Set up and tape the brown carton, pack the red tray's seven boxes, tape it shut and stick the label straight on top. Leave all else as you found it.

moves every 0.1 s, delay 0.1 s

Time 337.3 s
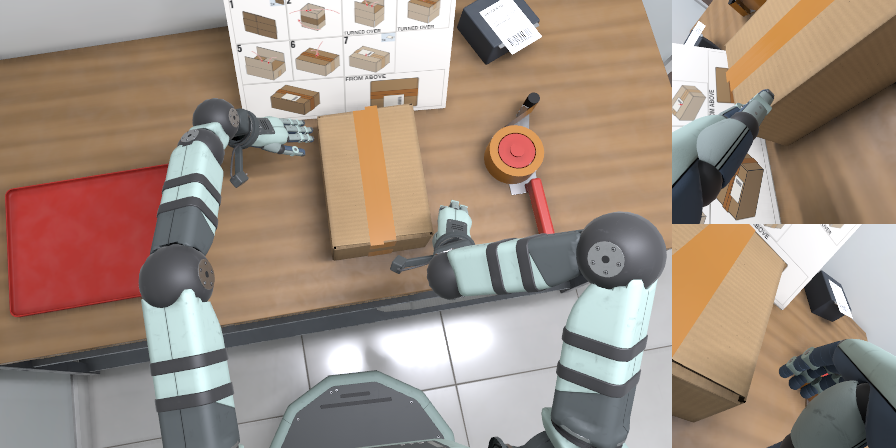C577 R548774307500600500522500597070t512498604i518581606m503580605r490581602e580672276 L472775345484598492412482455025t546413563i522380581m503372587r485380584e452697272

Lm500499498
Lm500499499
L500499498m500498497
Lr500498497
hold
R500500503500498500500 L503499493500498500500
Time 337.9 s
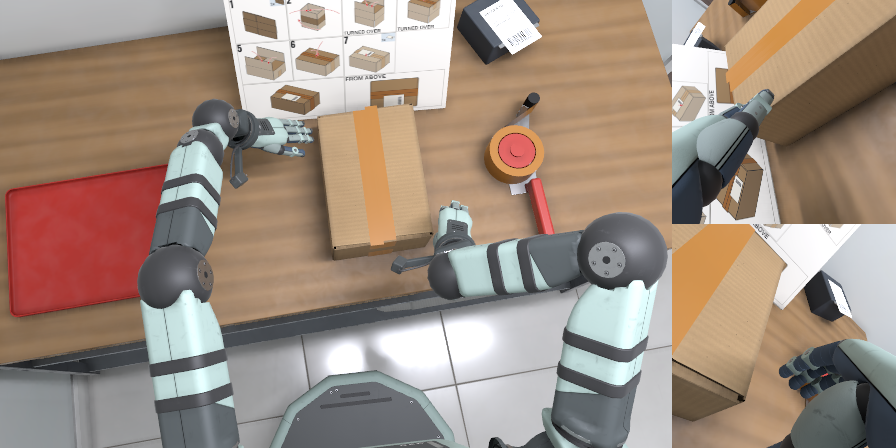C577 R548774307500600500522500598070t512498604i518581606m503580605r490581602e580672276 L472775345484598492412482455024t546413563i522380581m503372587r486380584e452697272

R498500515500492500500 L510499481500492500500
R496499526500488500500e522510502 L516499470500487500500m500498497
R496499533500486500500 L520498462500485500500e494464487
R495499539500483500500 L523498455500482500500
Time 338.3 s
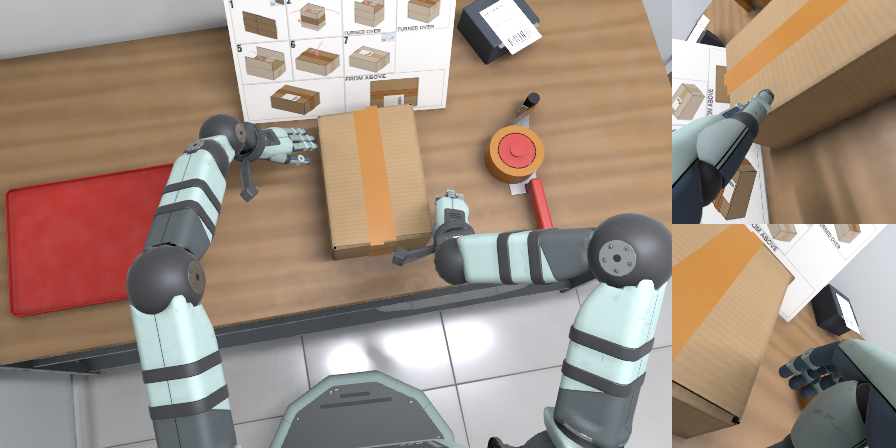C577 R547774313500600500512500599070t512498604i518581606m503580605r490581602e585674276 L475775338485598490418482446024t546413563i522380581m503373588r486380585e451687269

R493498546500480500500 L526499449500480500500
R493499549500479500500 L528500446500478500500
R493499550501479500500 L529500445500478500500
R493499549501478501500 L529499445500478500500
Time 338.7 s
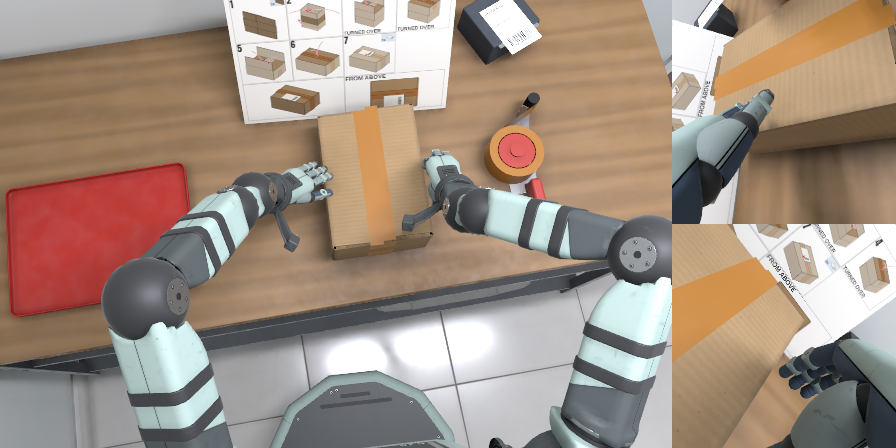C577 R545774332501600499485501599070t512498604i518581606m503580605r490581602e591679278 L486775317489598487437482424024t546413563i522380581m503373589r486380585e450672262

R492499548500478501500 L528499446500478500500
R492499548500479500500 L528499447500478500500
R493499546501480500500 L527500449499480499500
R494499538501484500500 L522500458500483499500
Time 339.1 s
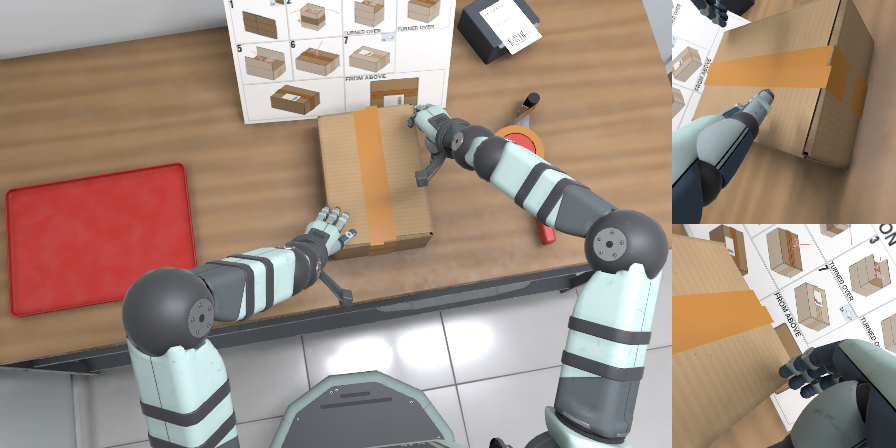C577 R542774354500600499455501589070t512498604i518581606m503580605r490581602e587687282 L498774294493598484465482408024t546413563i522380581m503373589r486380585e461663258

R495499530501487500500 L517500466500486500500
R496499526501489501500 L516499469499487500500
R496506518500492500500 L512507477499491499500
R497518506 L505520490500496499500
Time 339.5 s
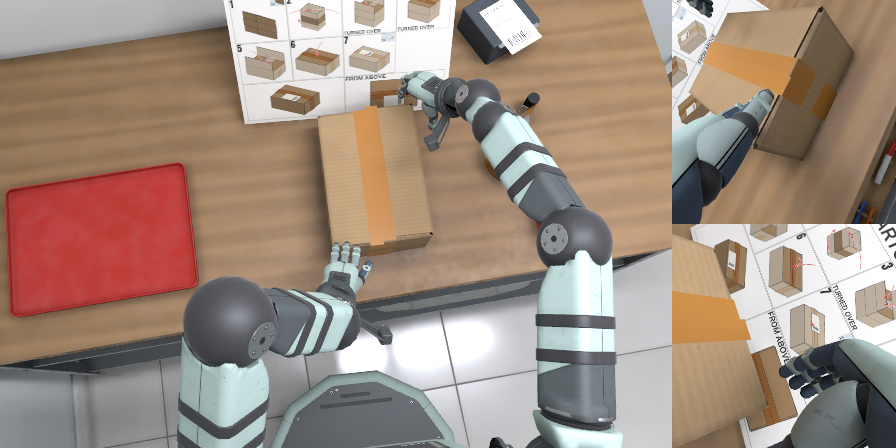C577 R539774369500600500437500577070t512498604i518581606m503580605r490581602e576701286 L506775279497598482486482403024t546413563i522380581m503373589r486380584e477660255

R498527500501499500500 L500528498e504529522
R499530498 L499530501e496534525
R497522495 L498522503e495526518
R494509491 L498510505e495512509
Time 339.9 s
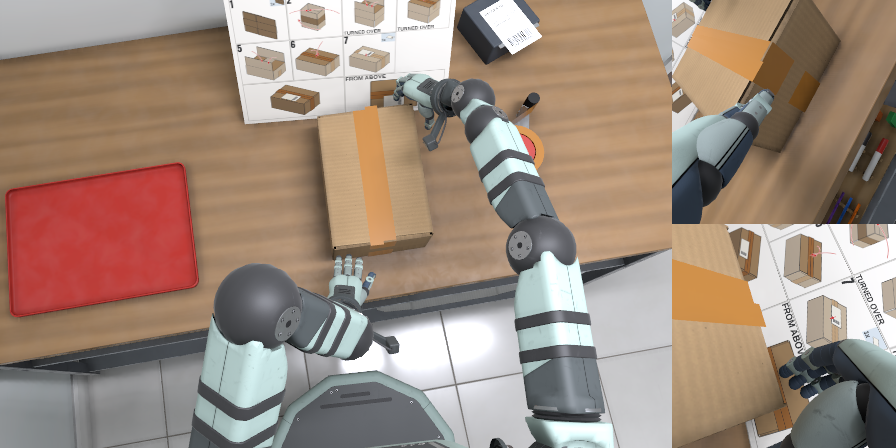C577 R538785371500600500434500575070t512498604i518581606m503580605r490581602e571713286 L508785277498598482490482402024t546413563i522380581m503373589r486380584e480670262

R500499487500504500500 L488501507500504500500e483503504
R511497483500510500500 L471499509500510501500
R517498482500514500500i500499500 L460499513500514501500
R517499481500514500500 L458500517500515500500
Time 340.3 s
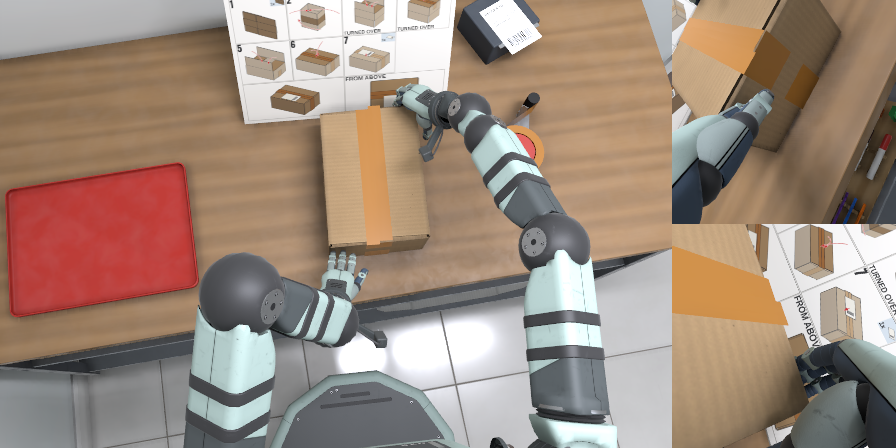C577 R540787367500600500439500579070t512498604i517582605m503580605r490581602e576707287 L502788280496598482483482403023t546413563i522380581m504374589r486380584e473672264

R517499480500514500500 L460500520500515499500m500496495
R517499478500514500500i501498500 L462500522500515500500m500496494
R516499477500514500500 L466499525500515500500m500496494
R514499476500513500500 L469499527500515500500m500496493
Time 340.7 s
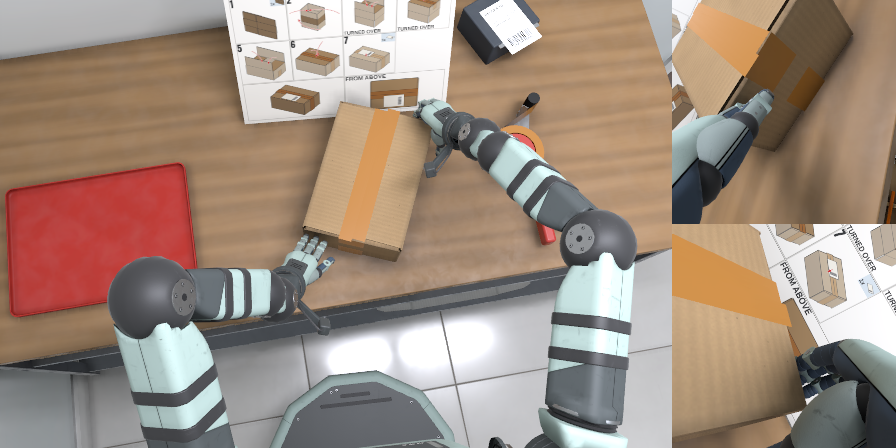C577 R547787359500600500458500591070t512498604i517581605m503580605r490581602e587698284 L486788288493598483462482409023t546413563i522380581m504374590r486380584e450673263

R513499475500513500500i501499500 L472499530500515500500m500495493
R511499475500514500500 L474499532500515500500m500495492
R509499474500514500500i502499500 L478499534500515500500m501495492
R508500473499514500500 L481499535500515500500m501496491
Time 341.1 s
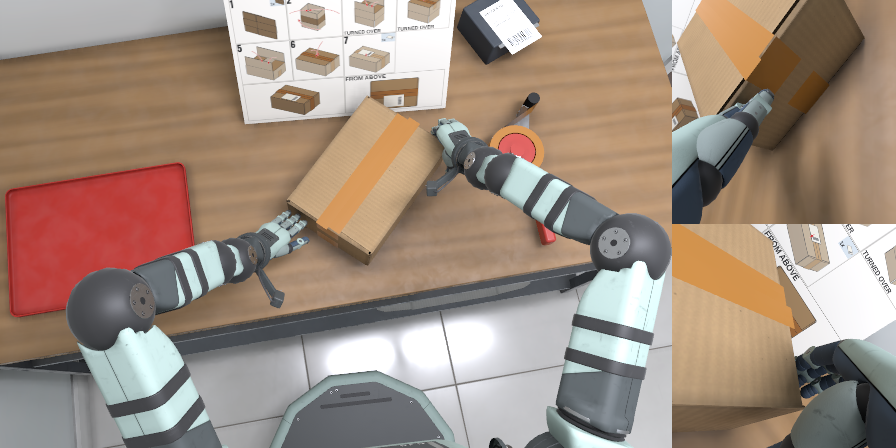C577 R553787349500600500478500598070t512498604i517580605m503580605r490581602e593692282 L473788302490598485443482420024t546413563i522380581m503373589r486380584e440676261

R506500472499514500500 L485499536500515500500m501495491
R503500471500514500500 L488499537501515500500m501496491
R501500470500513500500i501499501 L492499538501515500500m501493489
R499500470500513500500 L495499539500515500500m502495494
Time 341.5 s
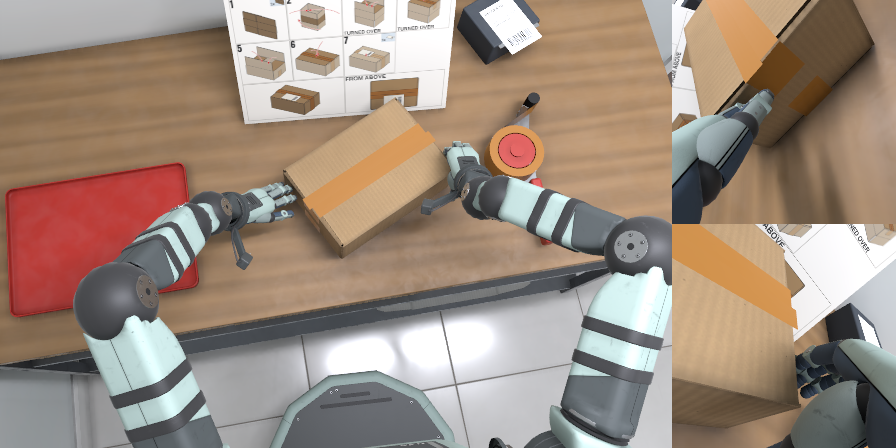C577 R557787337500600500499500600070t512498604i518581605m503580605r490581602e595689280 L466788318486598488426482435024t546413563i522380581m503372584r486379584e440682264

R497499470500514500500 L499499539500515500500
R495500470499514499500 L503499539501515499500m503497497
R497500475499510499500i501498500 L502499528501511499500m503497498
R502500483 L497499511m503497498
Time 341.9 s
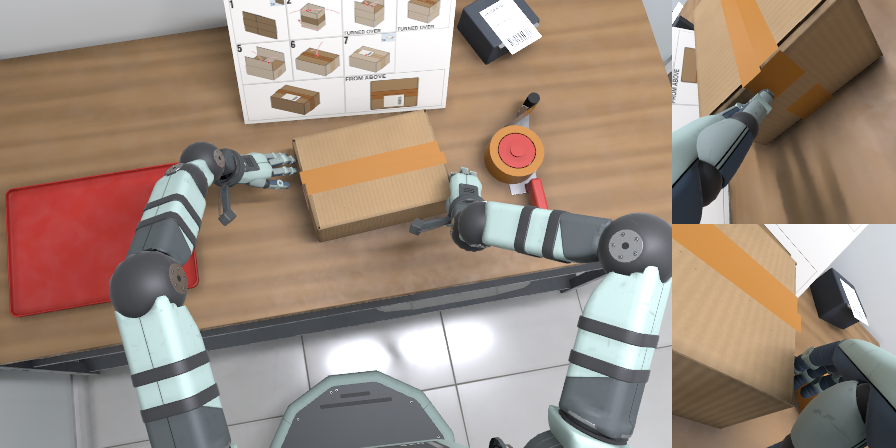C577 R556787327500600501517499598070t512498604i518581606m503580605r490581602e591687281 L464788333484598490415481450025t546413563i522380581m502370582r486379583e445696270

R505492490500501500500 L495491500
R505480494 L497478497m500501503
R503471497i499501500 L499470498m499503505
R501469497 L499469498
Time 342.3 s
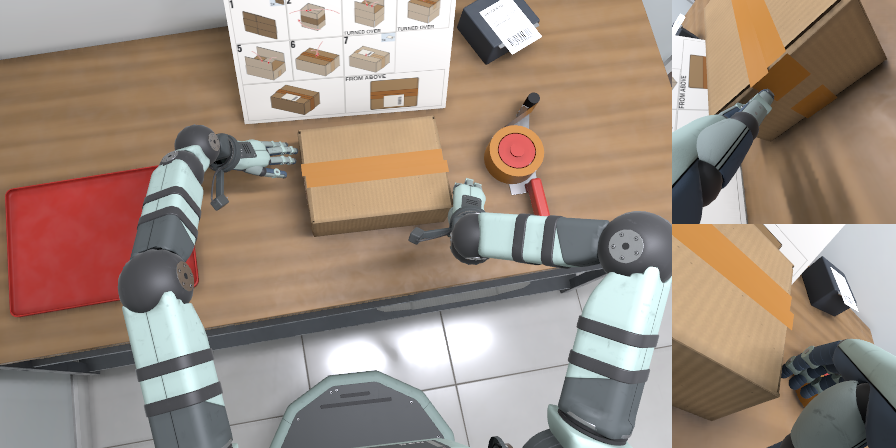C577 R557785321500600500524500597069t512498604i519579605m503580605r490581602e592683279 L463785339484598492412482456027t546413563i522380581m505368580r486379583e445697270

R501477498 L499478498m499503503
R500490499 L499490499
R500498500
L501499499500501500500
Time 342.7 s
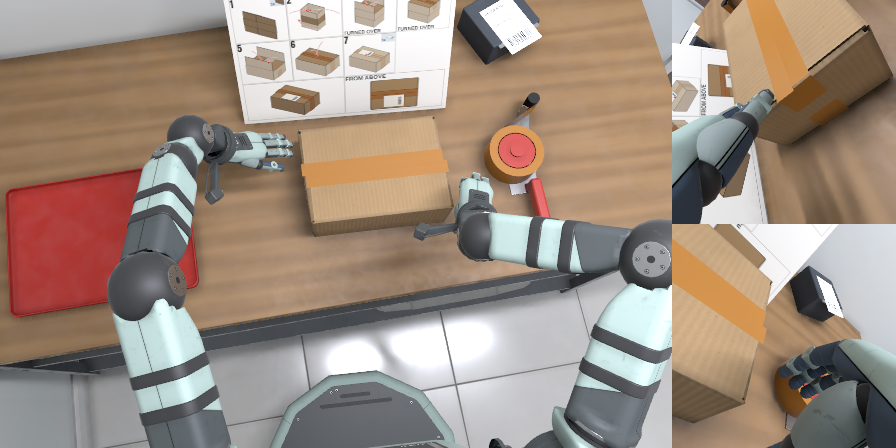C577 R558774320500600500524500597070t512498604i518580605m503580605r490581602e594677276 L462775338484598492412482456025t546413563i522380581m504371585r486379583e445691269

L501499498
hold
R504497498 L509501493503495496500
R510494499 L523504486508487490500
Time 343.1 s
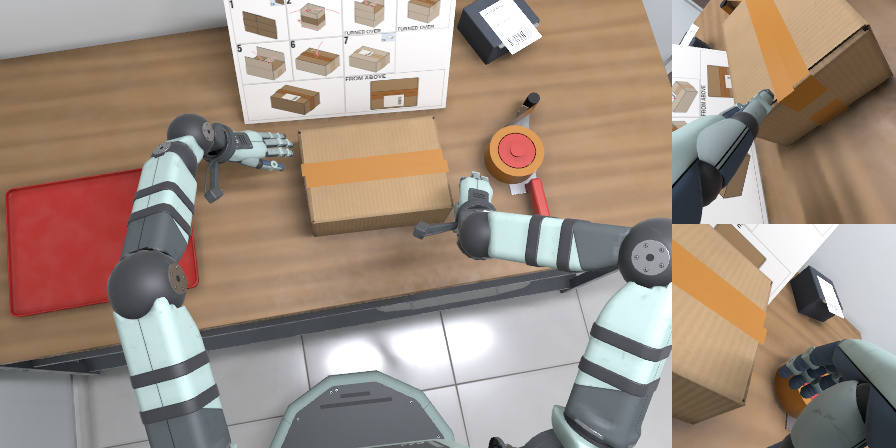C577 R558774320500600500524500597070t512498604i518580605m503580605r490581602e594677276 L463775338484598492411482457025t546413563i522380581m504372585r486379583e445691269

R515492500 L532505481512482486500
R516491500 L536505478513481485500
R515491500 L536505478513481485500r499499498
R515492501t500501500m500499500 L536506479512481485500e483509495
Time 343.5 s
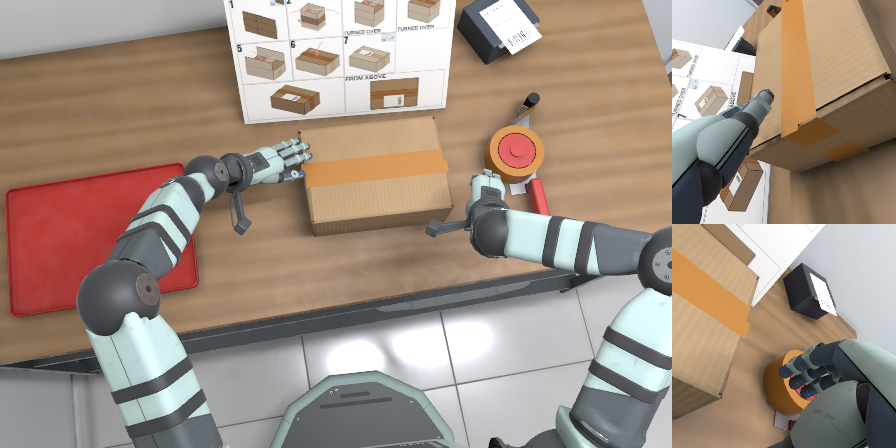C577 R562772321500600500524500597070t512498604i518580605m503580605r490581602e599676273 L473777333500600503421502439025t546413563i522380581m504372585r486379583e438684264

R516493503501493496500t500505500i500497500m500496500r500496500 L529506485510485488500e489514500
R516495504504483490500t500508500i500493500m500493500r500493500 L519507494507490493500
R516497505506477486500t500510500i500490500m500490500r500490500e520505491 L514508499504494497500
R517498505506475485500t500506500i500495500m500495500r500495500 L513509500503495498500r500498497
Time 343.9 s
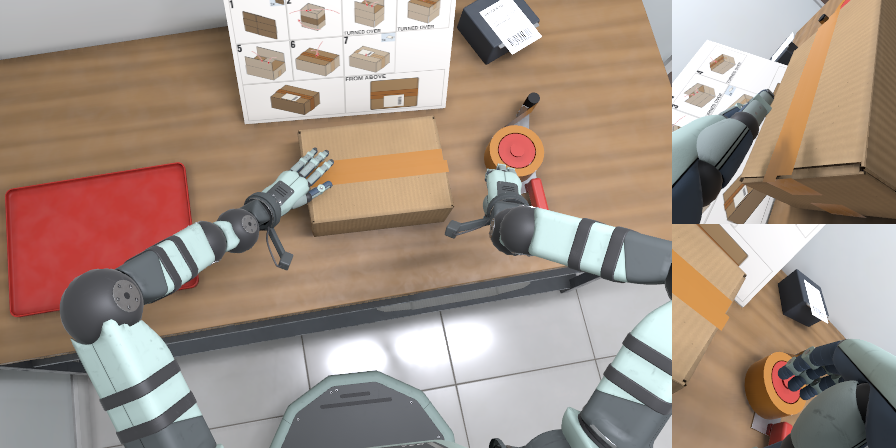C577 R570769322507600503512496599062t512502604i518577605m503577605r490577602e606675269 L488779327516596521442527423025t546413563i522380581m504372585r485380584e434688263

R518497505506474485500t500505500i500496500m500495500r500495500 L512508501503495498500
R517496504507474485500t500503500m500499500r500497500 L512508500503495498500
R516496503507474484500t501512499i500493499m500496499 L512507500504495499500
R517497504506474484500t500501500i500498500m500498500 L512508500503495499500r500498497
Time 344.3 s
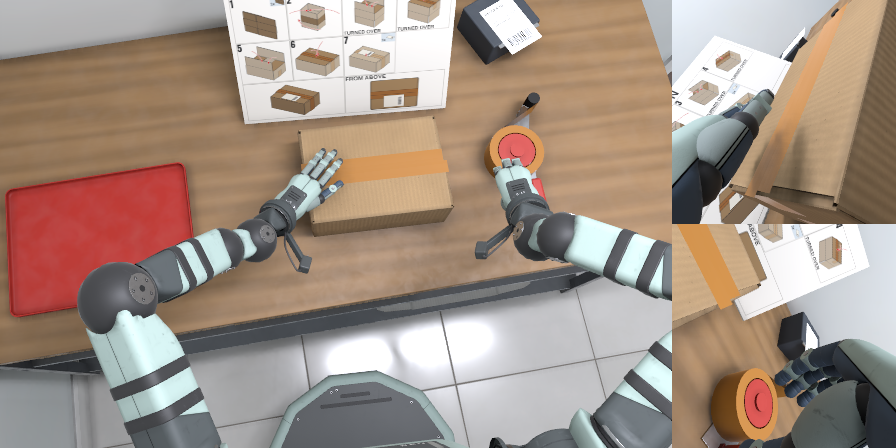C577 R577768325522596516478489597049t512509604i518571605m503570605r490571602e617677263 L493783327517595526448531421025t546413563i522380581m504372585r485380584e436692266

R517498504506474485500t500506500i500496500m500497500 L512508501503496498500
R518498504506474485500t500495500i500501500m500500501 L512508501504496498500
R518497504506474484500i500501500 L511508501503495498500
R517497504507474484500t500496500m500501500 L511508500503495498500
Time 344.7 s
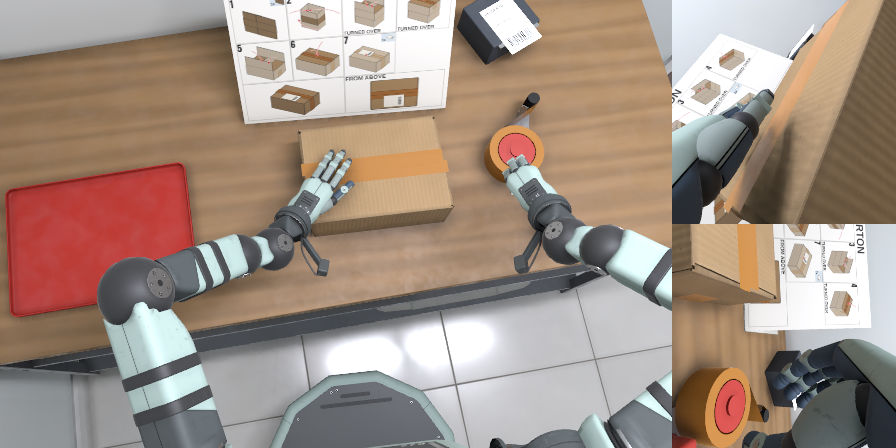C577 R585767328533588535441490580040t513515604i518567605m503567605r490569602e629682253 L498786328518593531454536419025t546413563i522380581m504372585r485380585e440697269

R516504503507474484500e515516486 L508507500503496499500
R514515501506474485500 L504507499
R512522499506474485500 L500507499
R511523499507474484500 L498507499
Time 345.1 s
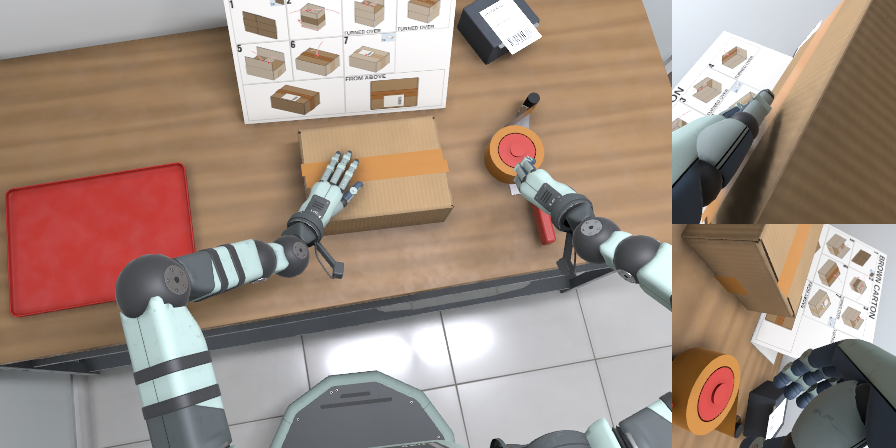C577 R593769330533574558412502547045t513511604i518568605m503568605r490569602e635688247 L503790329517592536460540418025t546413563i522380581m504372585r485381585e443702270

R511523498507474484500 L498507499r500499498
R512524498506474484500 L499508499r500499498
R513524499506474485500 L499509498499500500500m500499500r499499498
R513524500506475485500 L499511498
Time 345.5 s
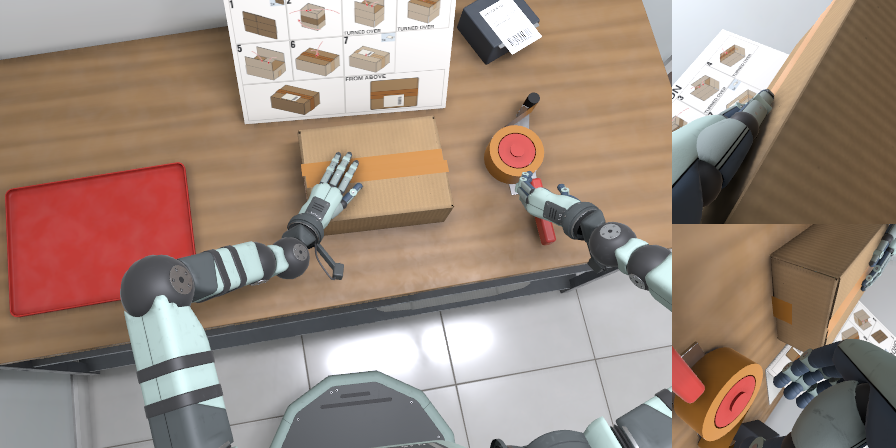C577 R597777331524563574403518516045t513511604i518568605m503568605r490569602e635692249 L503792329517591537460541418025t546413563i522379581m504371585r486379583e444704271

R509517501505482489500e489502517 Lt499500500m500501502r499500499
R503508500502491494500 L498509498t499500501m500501502r500503502
Lt499500501i501502503r499501500
L498509498m500502502r499503502
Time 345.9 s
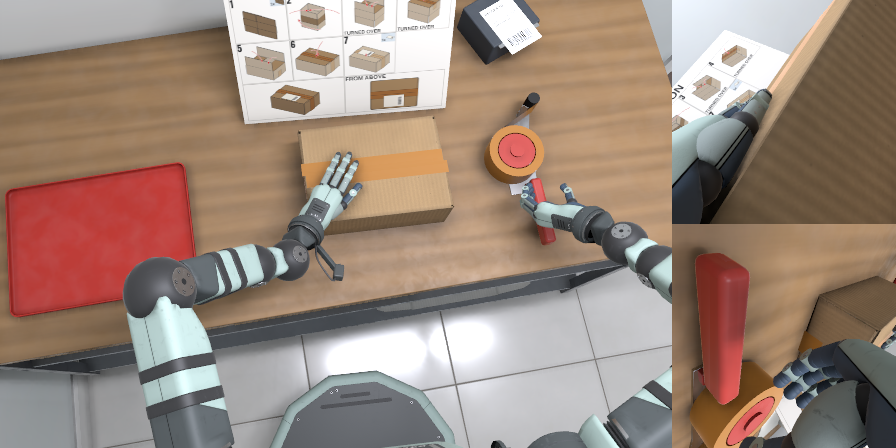C577 R602786331510553584407536488045t513511604i518568605m503568605r490569602e632694255 L503793329518590539461543418026t546412561i522378579m504369583r485377581e444706271

Lt500500502i501503504m500503503r499502500
Lr499504502
R499499501 Lt500501502m500502502r499503500
R498499502 Lt496499502i500504504m500503503r499500498
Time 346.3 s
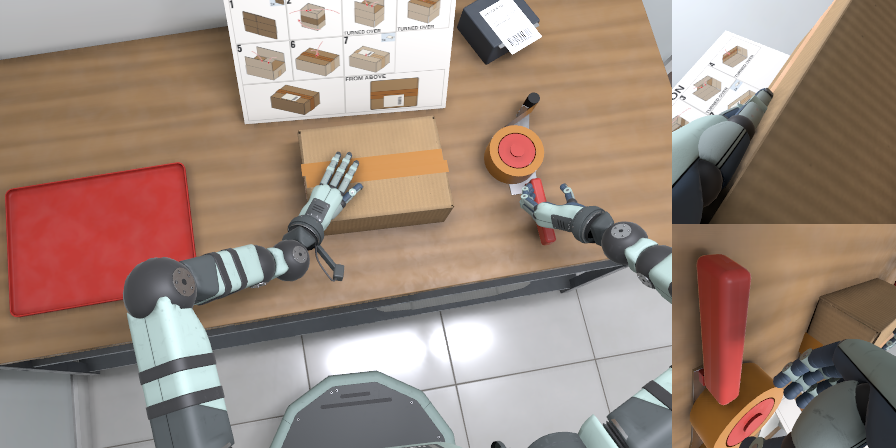C577 R602786331509553584408536487045t513511604i518568605m503568605r490569602e632694255 L503793329519590539461543419026t547412562i522378580m504370584r485378580e444706271

R498499502 Lt501501502m500503502r500501500
Lt498500502m499504503r500501501
Lt500501502m499503502r501500503
R499500500 Lt499501502i500504504m499504503
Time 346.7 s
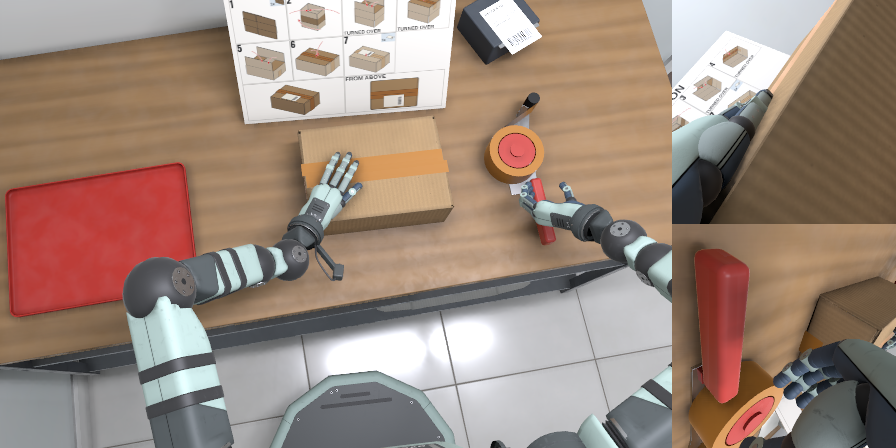C577 R601786331510553584408536487045t513511604i518568605m503568605r490569602e632693255 L503793329519590539461543419025t546412562i523379580m504370584r485379579e444706271

R499501500t500501500i500499500m500499500r500499500 Lm499503502r501501503
R501512502500498500500t500504500i500498500r500498500e494508511 Lt500501502i500504505m499504503
R502527504500494500500t500501500i500499500r500499500e487518522 Lt502502501m499502500
R502534504m500499500r500499500e483523526 Lt503502501m499503501r500502502
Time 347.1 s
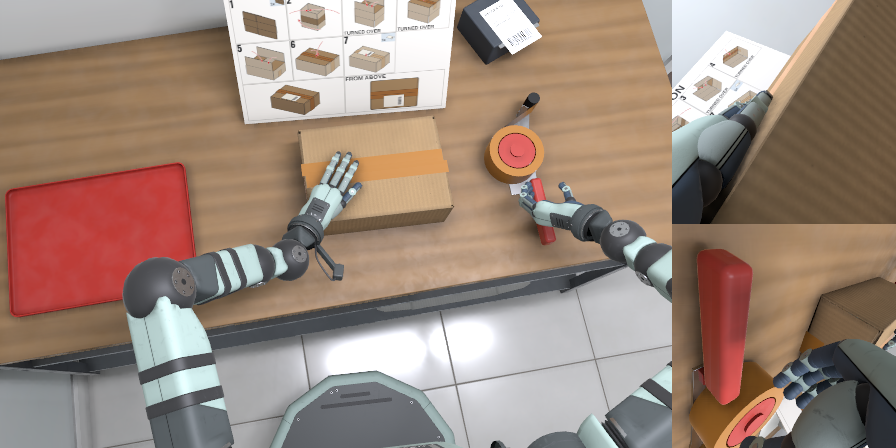C577 R602788332509553584408536486043t513512604i518567605m503568605r490568602e631695257 L503793329519590539461543419025t545412563i523379580m504370585r485377581e444706271

R500533502500498500500e483524523 Lm499501498
R499525500e485518517 Lm499502499r500502503
R499516499e490512510 Lt501502502m500502501r500503503
R500510499e495511506
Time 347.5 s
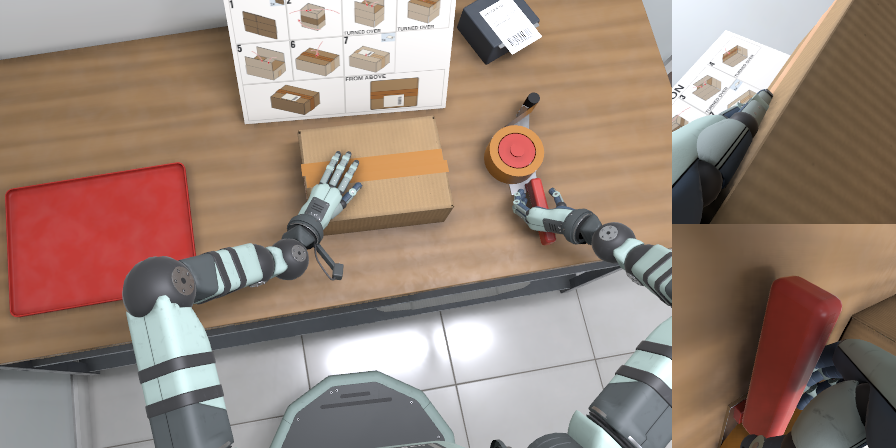C577 R602801333504554584408536482042t513512604i518567605m503567605r490568602e624704266 L503793329519590539461543419025t546412562i523378580m503371582r486377580e444706271

R500508499e495508505 Lt502502502i499505506m500501502r499502502
R501507499 Lt504502502m500502503r499503504
hold
R501505500i502503501 Lt503502502i499504505m500502503r500504505
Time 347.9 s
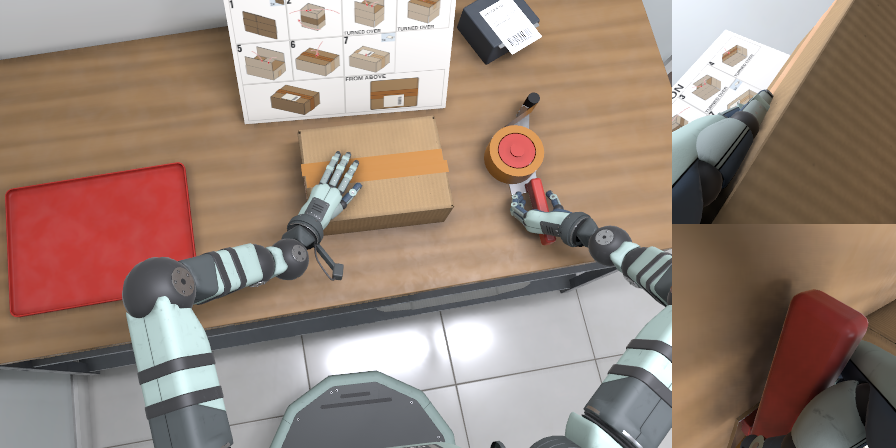C577 R601804333504553585408535482041t513512604i516564605m503567605r490568602e622707268 L503793329519590538461543418025t546413562i523378580m503371583r485377580e444706271

Ri502504501 Lm501502504r500503504
Li499505505r500503503
R502504500i503506501 Li499506506
R502502500 Lm501503504r500504504
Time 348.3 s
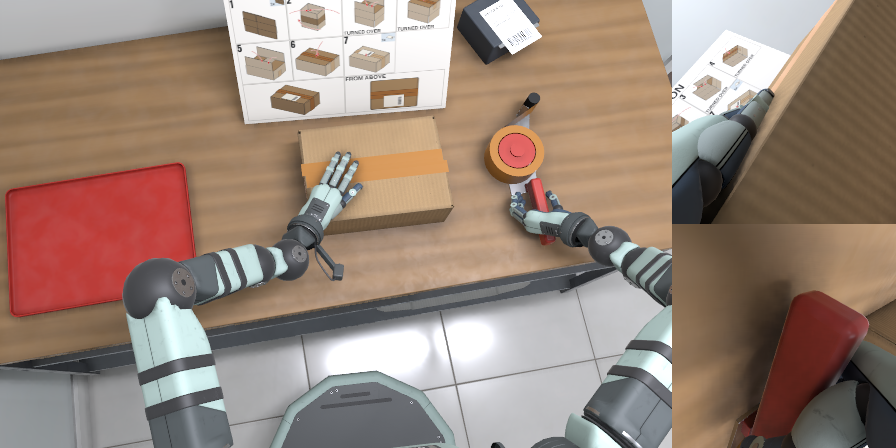C577 R601804332504553585408535482041t513512604i516563605m503567605r490568602e622707268 L503793329519590539462543418026t547413562i523378580m503371583r485377581e444706271

R502501500i502500501m500498500r500498500 Lm501503504r500504504
Ri502496500m500495500r500495500 Li499506505m501503504r499503503
R501501499i501495500m500495500 Lm501503504
Ri501494500m500495500r500495500 Lt501501501r499503502
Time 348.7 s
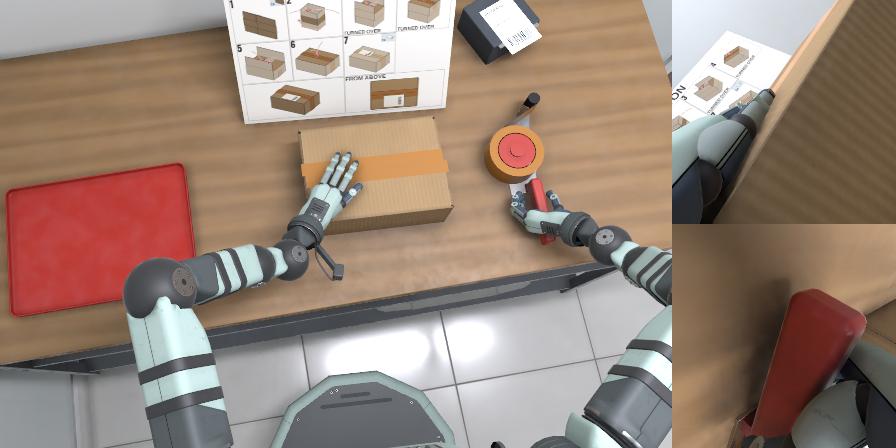C577 R601803333504553585408535482040t513512604i517563605m503565605r490566602e622706268 L503793329519590539462544419025t547413563i523380581m504371585r485378582e444706271

Ri500495500m500495500r500495500 Li499506506r499503502
Ri500495500m500495500r500495500 Li499505505r499503502
R500500500i500495500m500495500r500495500 Lr499503501
Ri500495500m500495500r500495500
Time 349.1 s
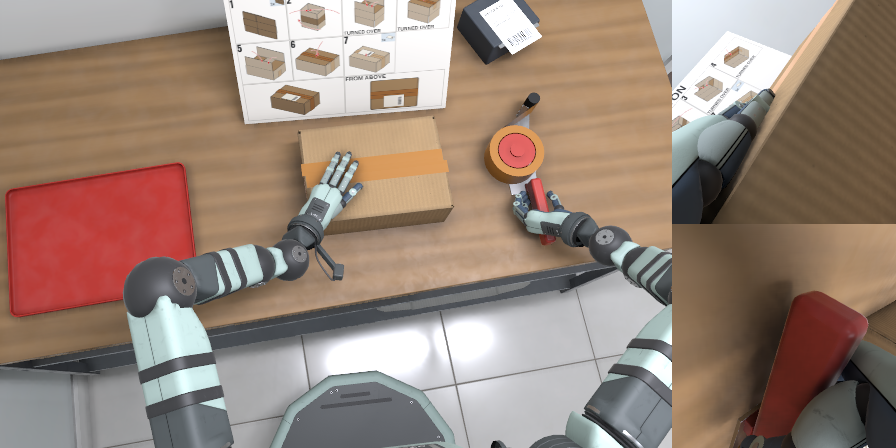C577 R602804332504554584408536482033t513512604i517556605m503558605r490559602e622706268 L503793329519590540462544419025t547413563i523380581m504371585r485378582e444706271

Ri500499500m500495500r500495500 Lt501501500r499502500
Rm500495500r500495500 Li498506507m501504505
Rt500503500i500497499m500499500r500494500 Lr500500498
Rt501516498i500490497m500497498r500495500 Lt500501501i498507508r500499499
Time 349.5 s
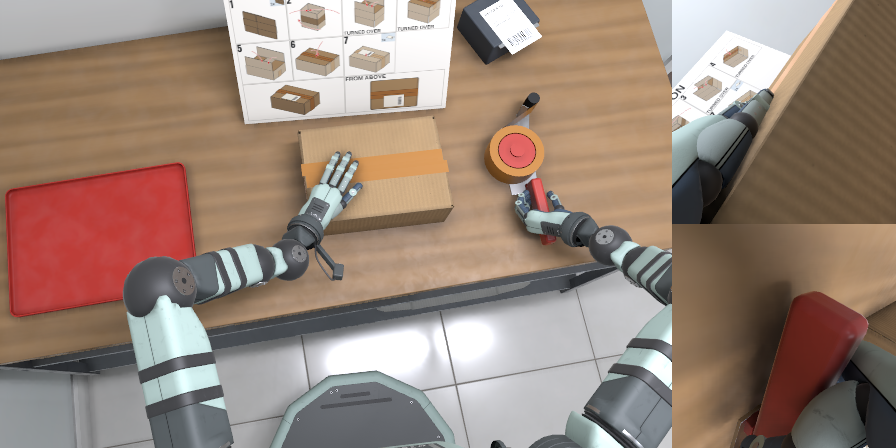C577 R602804332504554584408536482030t513512604i517555606m503554606r490554602e622706268 L503793329519590539461544419025t547413562i523380580m504370585r485378580e444706271

Rt502524495i500486495m500495497 Lt501501501i498506507m500505505r500503503
Ri499486495m500493497 Lt500501502r500499501
Rt501516495i499485494m501492496 Lr501501502
Rt501517494i499484493m501491496 Lt502501501r501501502
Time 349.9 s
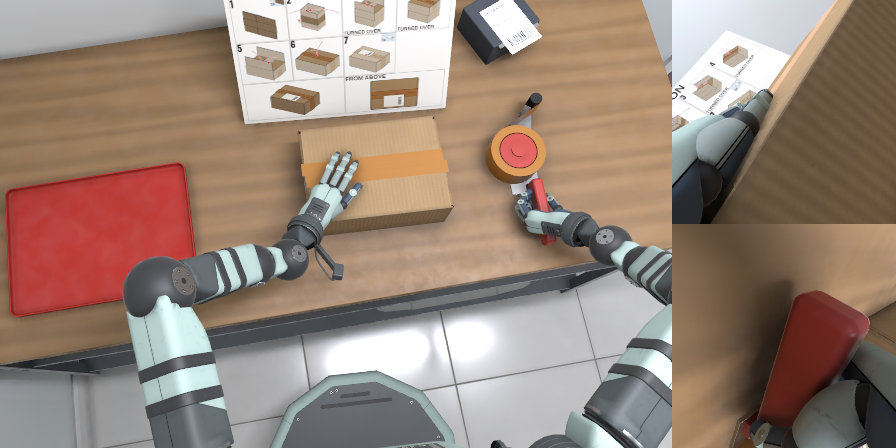C577 R602804332505554584409536482016t513523603i518551605m503552604r490549602e622706268 L503793329519590539461543419026t546413562i522379581m504370584r485378580e444706271

Rt501519493i499483493 Lt501501501m501505506r501502503
Ri498485493
Rt501523492i497483494m501486496r500497500 Li499507507r500501501
Rm501486495r500495500 Lr501502503
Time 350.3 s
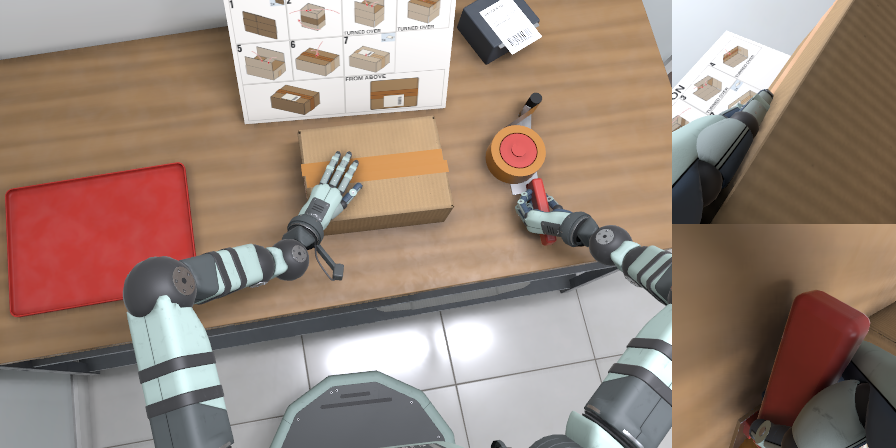C577 R602804332505554584409536482014t514523603i520548604m503552604r490549602e622706268 L503793329519590539461544419026t546413562i522379581m504370585r485378581e444706271

Ri498482493r500493498 Li499507507
Rt502525491r500495498 Lt502501501
hold
Lm500505505
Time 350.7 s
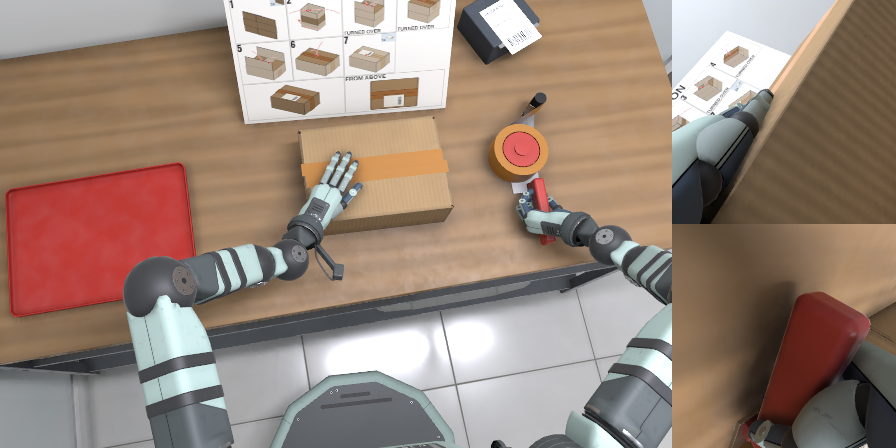C577 R602804332505554584409536482014t514522603i518548605m505551605r489545602e622706268 L503793329519590539462544419025t547413562i523379581m504370585r485378581e444706271

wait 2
Lm500506506
Lr500502503
hold
Li499507508m500506507r500503503
R499498499
R499490499501500499500 Lr500504504
R498478500501501498500 Li499507507r500502502
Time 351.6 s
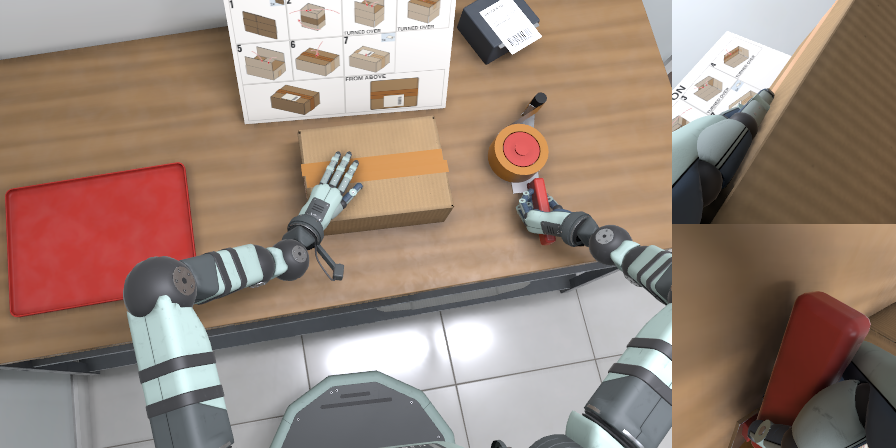C577 R602804332505554584409536482014t514522604i518548605m505551605r489545602e622706268 L503793329519590539462544419025t547413562i522379581m503371585r485378582e444706271

R497470501501502497500 Lm501506506r500502502
R498468500501502497500t499525490 Lt501501501i499506506
R497463501493505499500
R497456502483511502500 Li499507506
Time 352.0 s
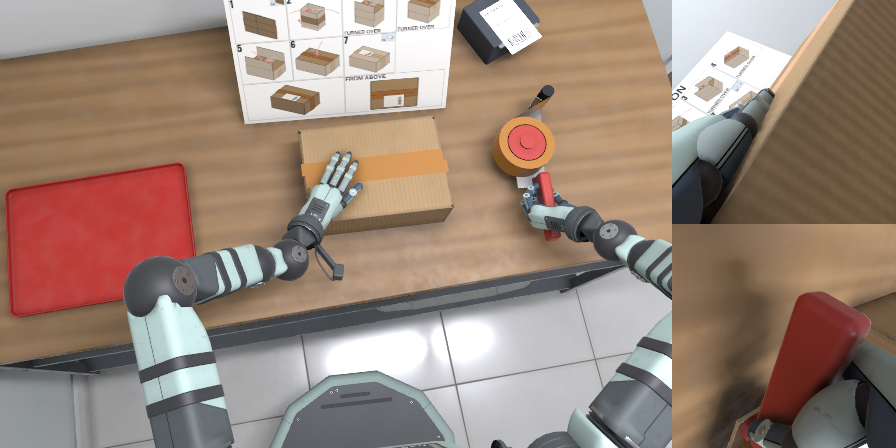C577 R602793332509554584410540484014t514522604i518548605m505551605r489544602e621694267 L503793329519590540462544419025t547413562i522379581m504371585r485378581e444706271

R497452502477516503500 Lt500501501
R497452502474518504500 Li499507507
R498452503474518504500 Li499508508m501506507
R499451503474517504500 Lt500501501
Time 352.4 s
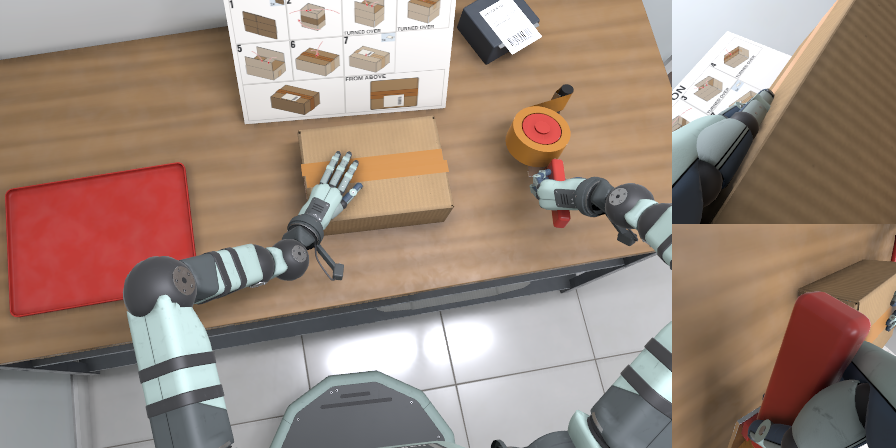C577 R602775332521578559406533491014t514522604i518548605m505551605r489545602e614674264 L503793329519590539462544419025t547413562i523380581m504371585r485378581e444706271

R499452503474517504500 Li499507507m500507507
R499453504475518504500 Lt501501501r500503503
R500464505479520507500 Lt500500501i499507507
R501478506485522511500 Li499507508
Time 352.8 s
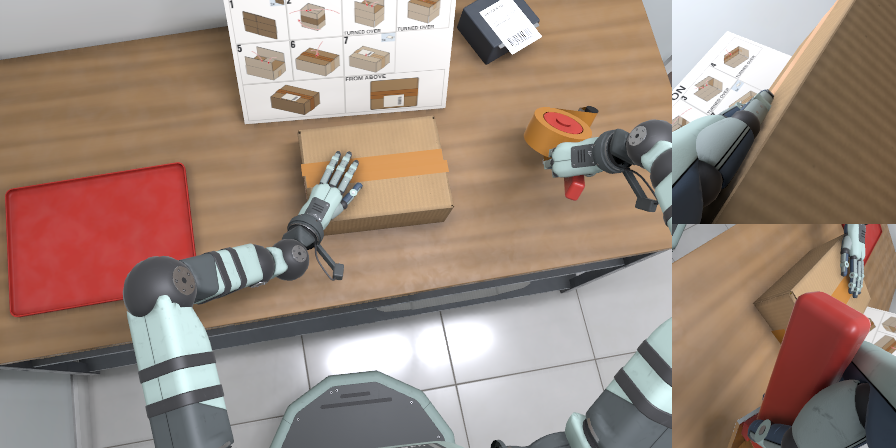C577 R602756333527595519404527504014t514522604i518548605m505551605r489545602e607668263 L503793330519590539462544419025t546413563i523380581m504371585r485378582e444706271

R503487506488523513500 Lt498500501
R504489506490524513500m499486493 Lt499501501i499507507r501503504
R504489506490524513500
R503489506490524513500 Lt500501500r501503503
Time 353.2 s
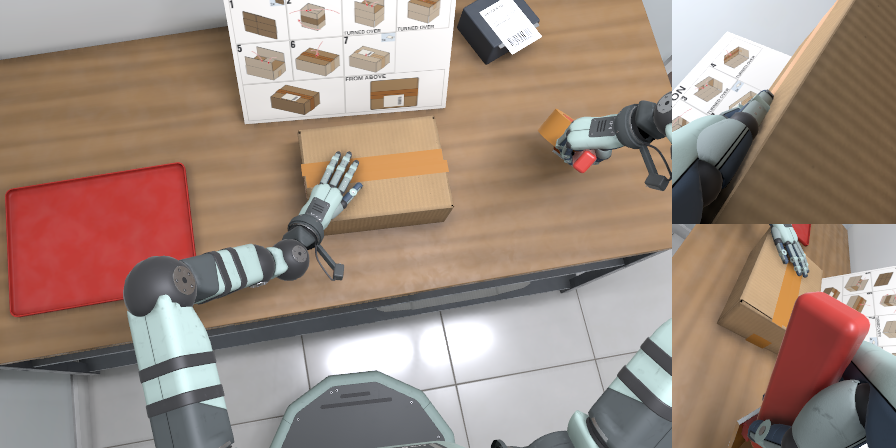C577 R603749334511599491406513532014t514522604i518547605m504551605r489544602e613674264 L503793329519590540462544419025t546413563i522380582m503371586r485378582e444706271

R503489505490524512500t499525490m503489494r501497499 Lt501501500m501506506
R504490504490524512500 Lt497499501
R504490504490524513500 Lt502500500
R504490504490523513500 Lt497499501r500503504
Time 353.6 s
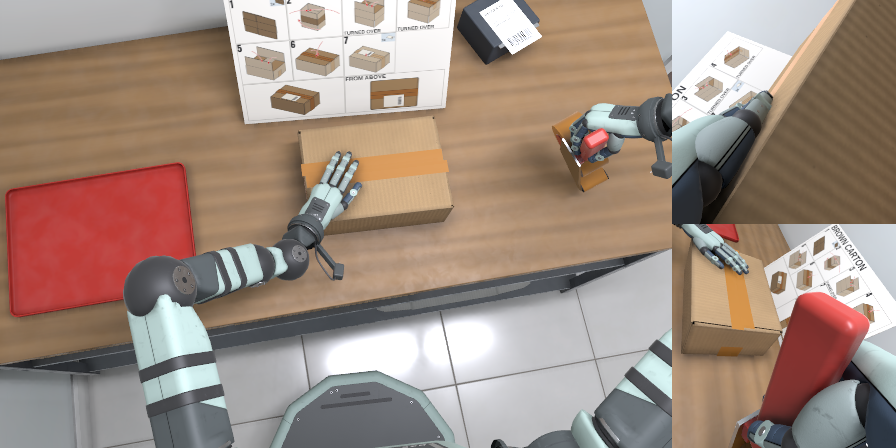C577 R604745336486596476422505563014t514522604i517547605m503550605r490544602e619681263 L503793330519590540462544419025t545413562i523380582m504371586r485379582e444706271

R504492505492524510500t498526490i499485493m500487493r500498499
R504497506493525508500 Lt498500500r500503503
R504498507495525506500 Lt498500500m501506507r501503503
R505499507495525506500
